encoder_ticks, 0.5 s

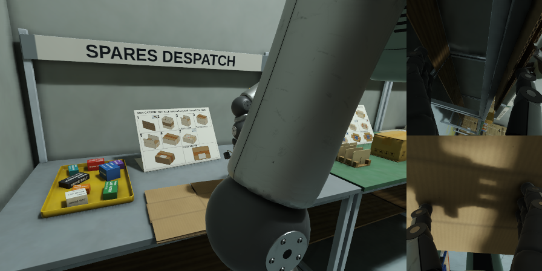R joints 70 17 -114 84 -57 -17 -104, 452 -79 848, 1 1 -100, -17 -99 -1, 126, tips 0 -76 145, 23 74 147, 0 74 147, -23 74 147. L joints 10 23 -114 50 70 7 -119, 331 79 763, 77 -58 -25, 19 -16 97, 126, tips 0 75 145, 23 -74 147, 0 -74 147, -23 -74 147. Torso joints 925. Base. Camera 17 515 1247, 70 -67 -25, -68 -73 3
2841,2247,746,3008,1399,1858,865,126,0,-76,145,23,74,147,0,74,147,-23,74,147,2166,2304,754,2622,2840,2124,689,126,0,75,145,23,-74,147,0,-74,147,-23,-74,147,925,0,0,2048

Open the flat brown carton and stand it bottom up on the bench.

2840,2244,745,3005,1398,1858,864,126,0,-75,145,23,74,146,0,74,147,-23,74,147,2154,2284,768,2576,2850,2145,707,126,0,75,144,23,-74,146,0,-74,147,-23,-74,147,925,0,0,2048
